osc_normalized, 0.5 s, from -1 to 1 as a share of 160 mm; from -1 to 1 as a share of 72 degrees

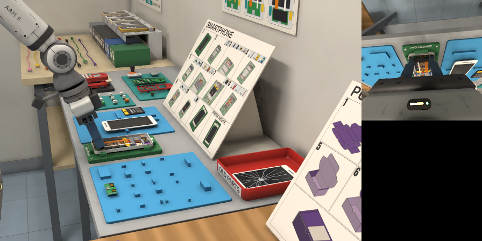R 417 29 40, 33 0 -95, -2 100 0, 40. Base. Camera 309 -1012 492, 27 89 -37, 96 -30 0

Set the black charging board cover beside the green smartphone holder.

[0.082, 0.014, 0.096, 0.000, 0.000, 0.000, 0.41, 0.000, 0.000, 0.000]
